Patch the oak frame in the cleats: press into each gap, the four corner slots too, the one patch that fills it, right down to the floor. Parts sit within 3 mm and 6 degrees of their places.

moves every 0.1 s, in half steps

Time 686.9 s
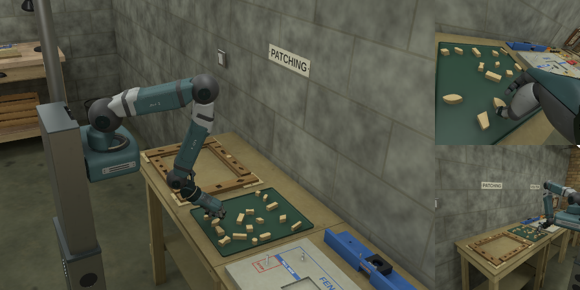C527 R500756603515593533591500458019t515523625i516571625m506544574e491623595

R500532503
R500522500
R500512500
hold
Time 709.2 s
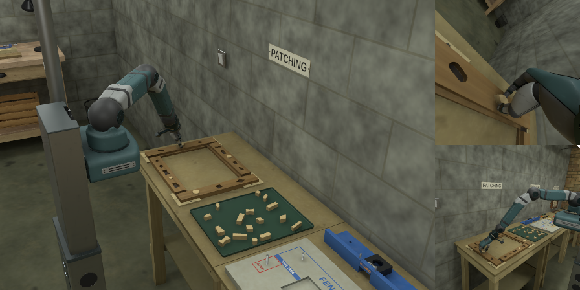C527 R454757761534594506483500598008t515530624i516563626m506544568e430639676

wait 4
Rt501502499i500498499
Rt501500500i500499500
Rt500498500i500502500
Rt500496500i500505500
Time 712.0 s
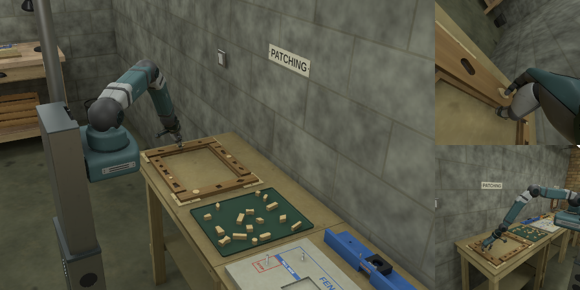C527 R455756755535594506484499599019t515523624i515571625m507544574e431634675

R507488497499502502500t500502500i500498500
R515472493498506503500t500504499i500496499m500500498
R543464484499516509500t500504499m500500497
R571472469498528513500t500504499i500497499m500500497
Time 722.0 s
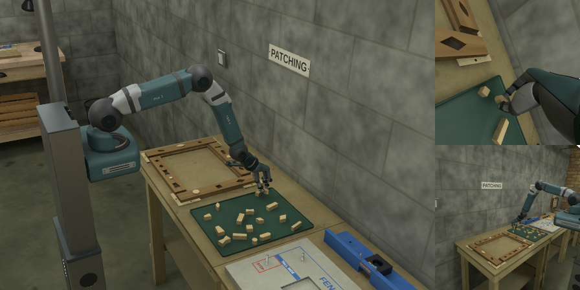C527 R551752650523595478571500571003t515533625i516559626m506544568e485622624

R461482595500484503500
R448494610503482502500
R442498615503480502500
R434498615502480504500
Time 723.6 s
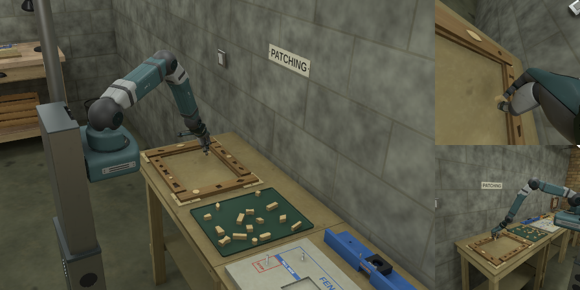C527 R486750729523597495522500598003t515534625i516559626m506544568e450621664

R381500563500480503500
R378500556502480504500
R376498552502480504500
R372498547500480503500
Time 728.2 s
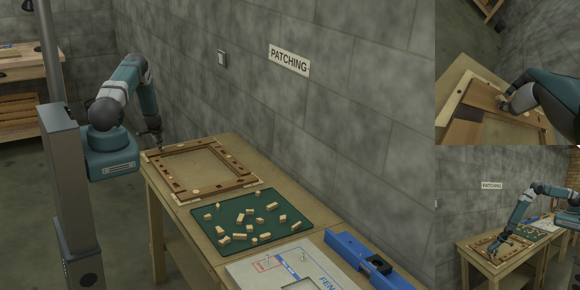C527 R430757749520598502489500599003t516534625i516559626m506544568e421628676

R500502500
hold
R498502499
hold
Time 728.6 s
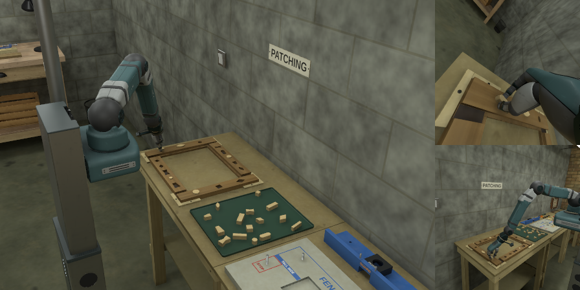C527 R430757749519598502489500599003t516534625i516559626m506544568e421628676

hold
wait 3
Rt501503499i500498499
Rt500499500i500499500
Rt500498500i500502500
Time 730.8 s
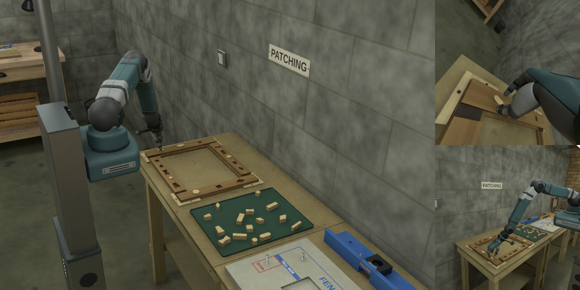C527 R430754748520598502489500599014t515527625i515568626m506544574e421625675

R503502471
R504510483
R502516497
R500516500
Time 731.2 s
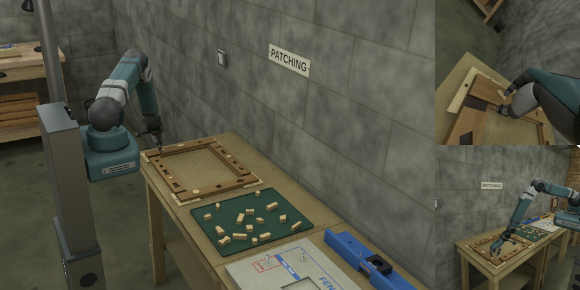C527 R431755744520598502490500599014t515527625i515568626m506544574e421624675

R500512500
hold
hold
Ri500500499
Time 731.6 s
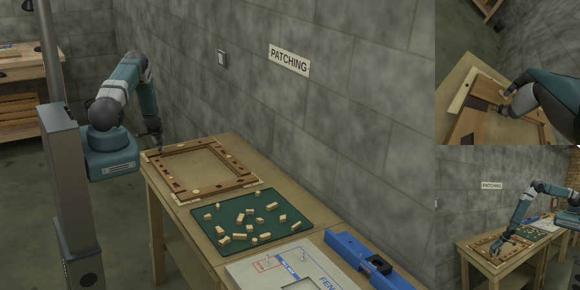C527 R431756744520598503490499599014t515527625i515567626m506544574e421625675

hold
hold
hold
R501484498t500498500i500502501
R505462496
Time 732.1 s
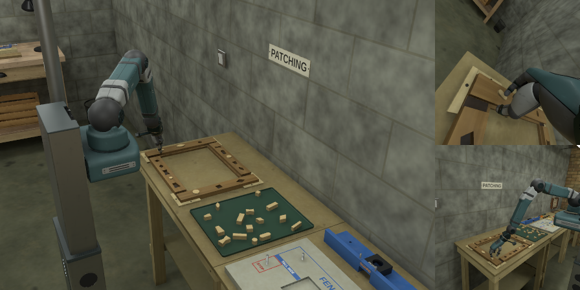C527 R431754744520598502490500599015t515526625i515569625m506544574e421624675

R523432494500506500500
R548422487499510502500
R582438477499518502500
R607466465499524502500
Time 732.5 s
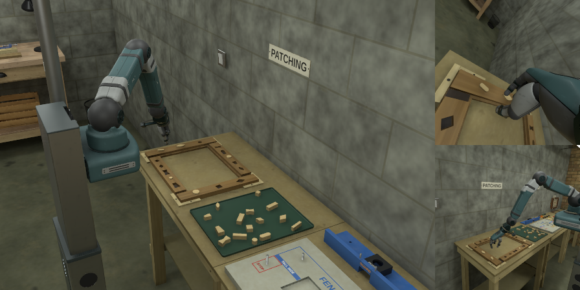C527 R440742742519598501497500600017t515525625i515570626m506544574e425613670

R623488456499526502500
R626496449499528502500
R623500442502528501500
R622500436502528501500
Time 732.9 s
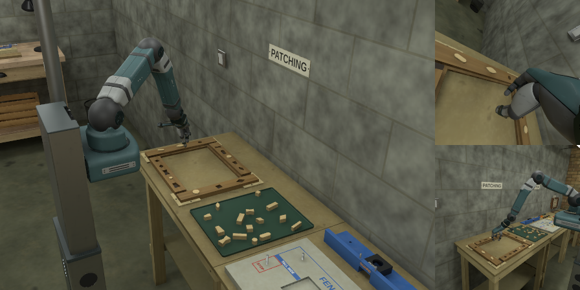C527 R467740730517599497519500598017t515525625i515570626m506544574e438610665

R617500433500528500500
R615500429499528502500
R611500421499528502500
R607500416500528500500
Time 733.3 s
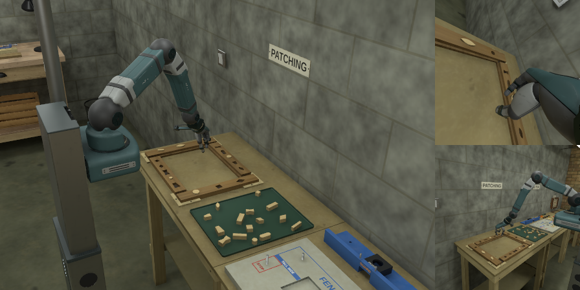C527 R487740718515599494535500594017t515525625i515570626m506544574e451609658

R602500413502528501500
R599500410502528501500
R592500406500528500500
R589498401500528500500
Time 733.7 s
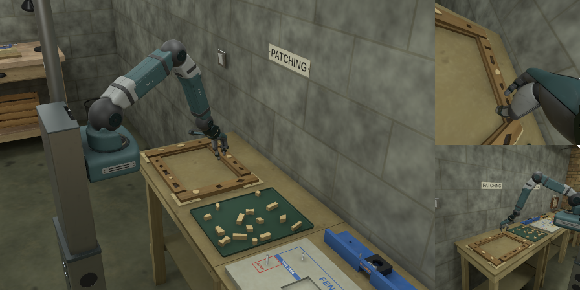C527 R509740698512599492555500583017t515525625i515570626m506544574e461609649

R584498397499528502500
R580500395499528502500
R574500391500528500500
R568500389502528501500
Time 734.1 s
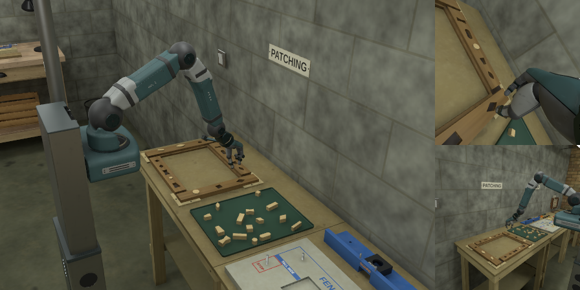C527 R522740679509599491569500572017t515525625i515570626m506544574e470608639

R563498385502528501500
R558500385500528500500
R552500383500526500500
R546500381500528500500
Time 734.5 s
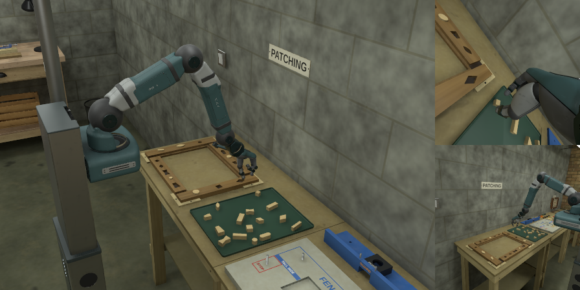C527 R535740654507599490583500555017t515525625i515570626m506544574e477607627

R541500378502528501500
R534500378502528501500
R528500376500528500500
R524500378500526500500
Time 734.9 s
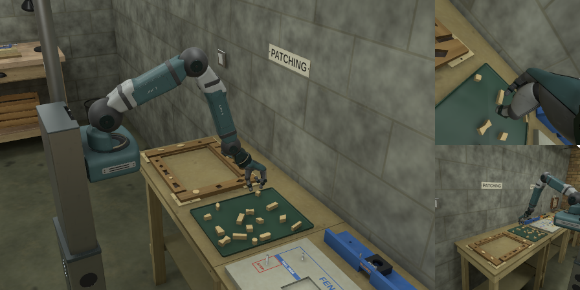C527 R541740629504599490593500538017t515525625i515570626m506544574e482606614

R519500379500526500500
R513500387502526501500
R506500411500520500500
R502498441500512500500
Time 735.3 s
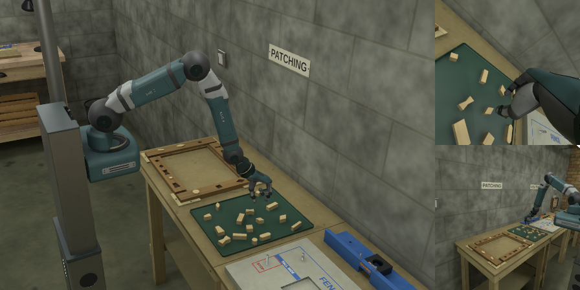C527 R544740609502600491597500523017t515525625i515570626m506544574e484605602

R502498470500506500500
hold
hold
hold
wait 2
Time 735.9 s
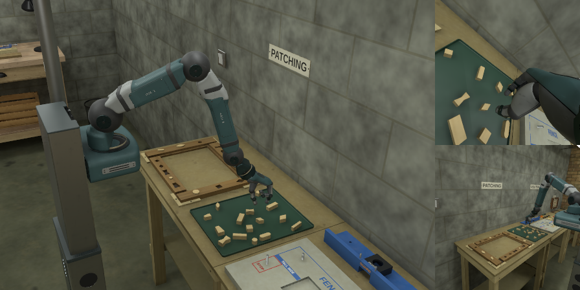C527 R544740607502600491598500521017t515525625i515570626m506544574e484605600

hold
R500506500496496499500t500501500i500499500
R499512502492490497500
R498524503486480495500
R498532503480472493500
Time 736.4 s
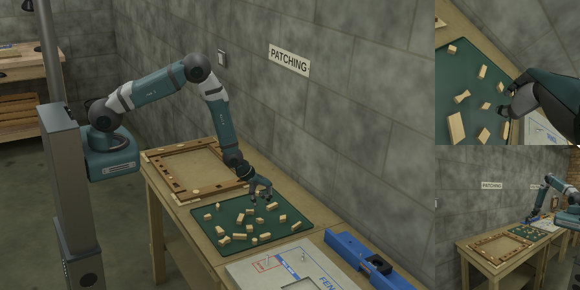C527 R544742607504599486596500528016t515525625i515569626m506544574e485607600

R496538502477468491500
R498536503477468491500
R498528503481476492500
R498518503487484494500
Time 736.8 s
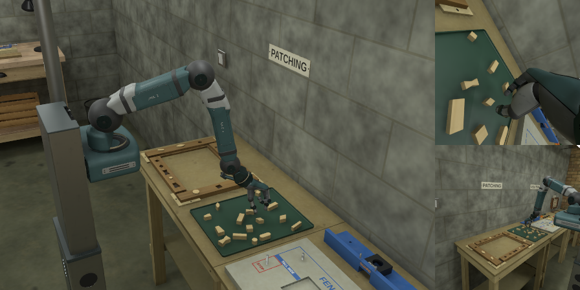C527 R544750607514595473588500547016t515525625i515569626m506544574e487614602

R499508502
R497502500498498499500
hold
R500500500
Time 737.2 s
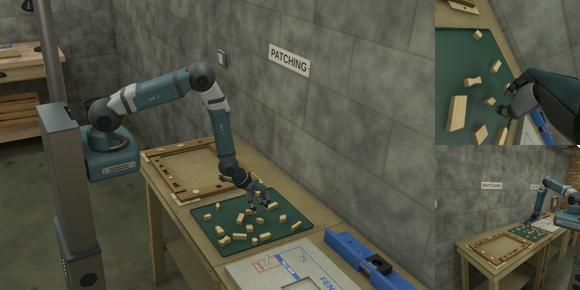C527 R543751607517594471586500550016t515525625i515569626m506544574e488615602

hold
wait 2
R499500502497496498500
R499500502492490494500
R498504503487482491500
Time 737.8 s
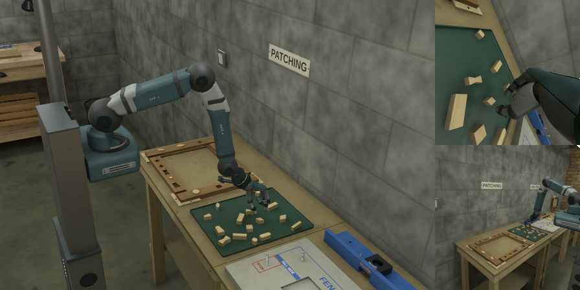C527 R544751607520593469585500553016t515525625i515569626m506544574e488615602

R496510502484478489500
R496520502485482490500
R497530500490488493500
R500534500495494497500
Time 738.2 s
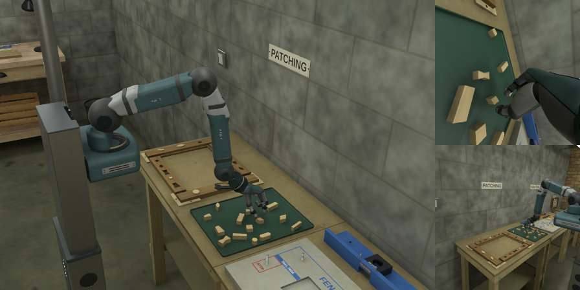C527 R543755607530588463577500564016t515525625i515569626m506544574e489620603

R500534500
R500526500
R500518500
R500508500
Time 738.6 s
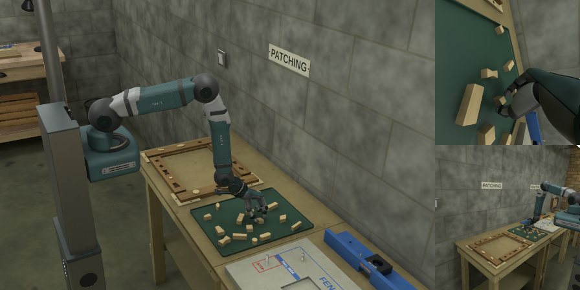C527 R543760607531588463577500564016t515525625i515569626m506544574e491625604

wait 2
R500500500
Rt500506500i500493500
hold
Rt500506500i500493500
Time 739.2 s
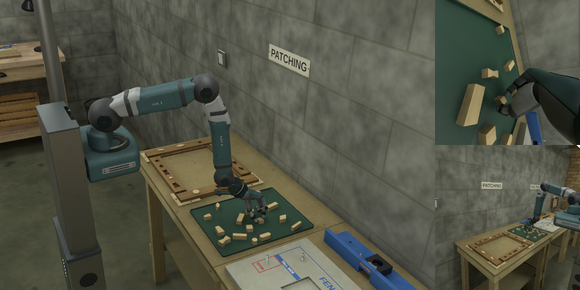C527 R543760607531588463577500564010t515529625i515564626m506544574e491625604

Rt500505500i501493500
Rt500505500i501493500
Rt500503499i501495499
Rt500505498i500495498m500500497
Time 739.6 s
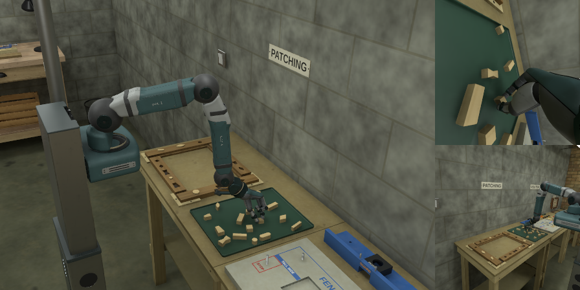C527 R543760607531588463577500564006t515531625i516561627m506544574e491625604

hold
Rt500505498m500500497
Rm500500497
hold
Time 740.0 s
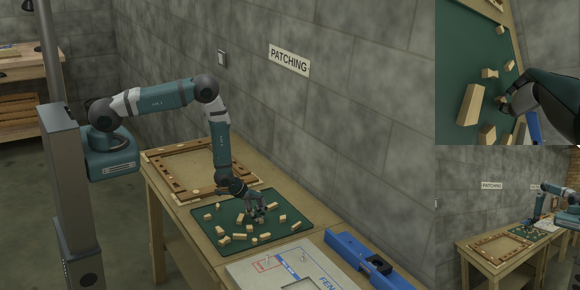C527 R543760607531588463577500564006t515531624i515560626m506544571e491625604

hold
R500500500503504502500
R501500498507508505500
R504500498513516509500
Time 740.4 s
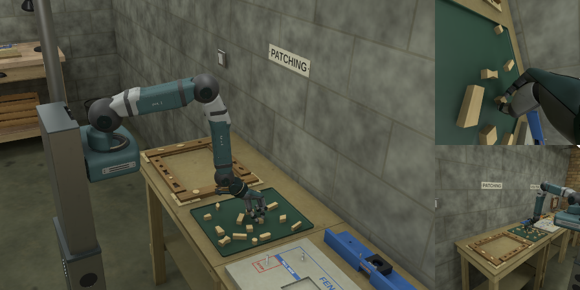C527 R543760607528589464579500562006t515531624i515560626m507544569e491625603

R504500498518522513500
R504498498520526514500
R504498498521528512500
R504500498522530510500
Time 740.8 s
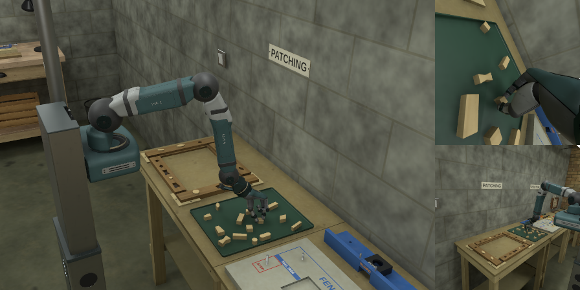C527 R544760607516594472587500550006t515531624i515560626m507544569e491623602

R502500497522530510500
R503500495520530509500
R503500495521530508500
R502500497521530505500
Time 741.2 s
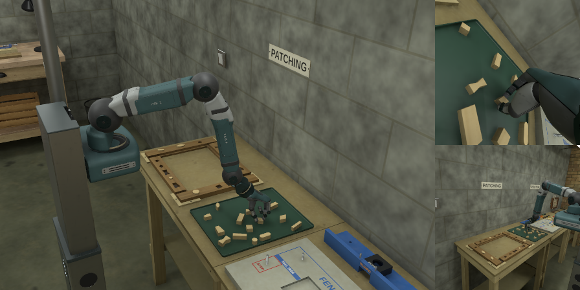C527 R544760607504599486596500527006t515531624i515560626m507544569e491623601

R501500496521530505500
R501500496520530502500
R501500496520530502500t501504499m500500499
R499500494522530500500
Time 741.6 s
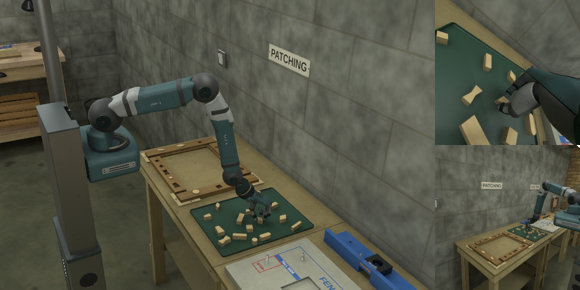C527 R544760607500600499600500508006t515531624i515560626m507544569e491623599

R499500494522530500500
R499502494521530498500
R499502494521530498500
R498502496522530496500
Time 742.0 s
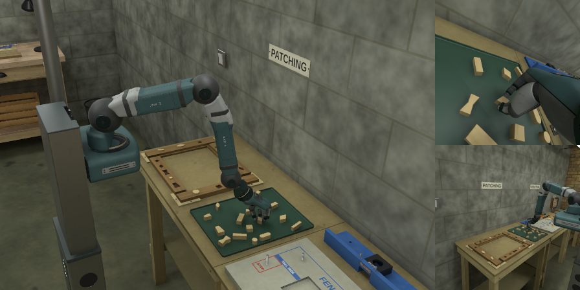C527 R544760606503599516599500484006t515531624i515560626m507544568e491624598

R498502496522528496500
R498502496522528493500
R498502496520526492500
R497502498516518494500
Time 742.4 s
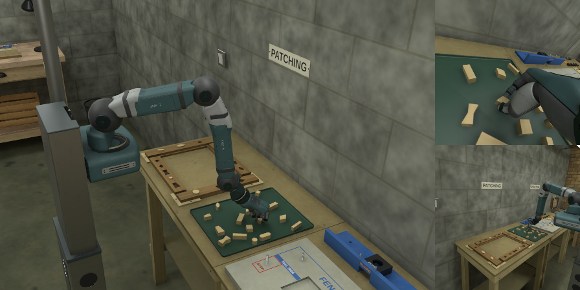C527 R544761606511595530593500464006t515531624i515560626m507544568e492626597

R498500499509512497500
R498500499
R498500499501502498500
hold
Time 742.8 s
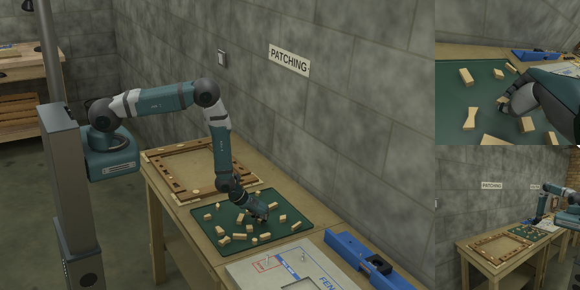C527 R544760606515593534591500460006t515531624i515560626m507544568e492626596

hold
Rt501503500i501497499
Rt500501500i500499500
Rt500499500i500501500
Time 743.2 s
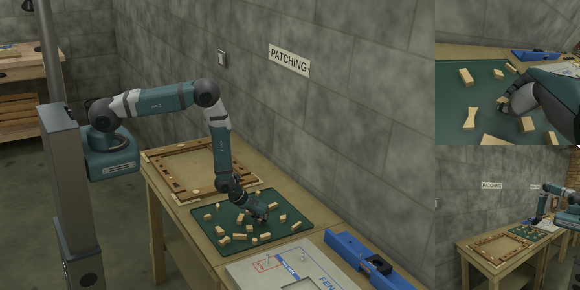C527 R543760606515593534591500459007t516530625i516560626m507544568e492626596

Rt500497500i499503500
Rt500495500i499505500
Rt500492500i500510500m500500502
Rt500496500i500507500m500499503
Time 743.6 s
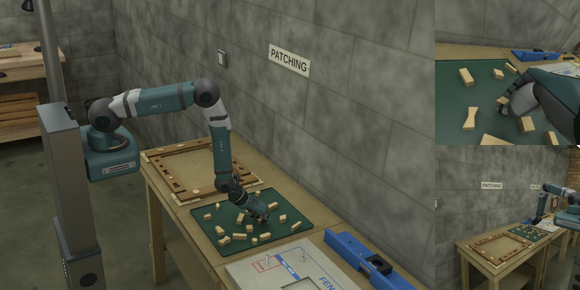C527 R543761606515593534591500460012t516527625i515564626m507544568e492626596

Rm500499504
Rt500501500m500499503
Rm500500502
Rm500501502
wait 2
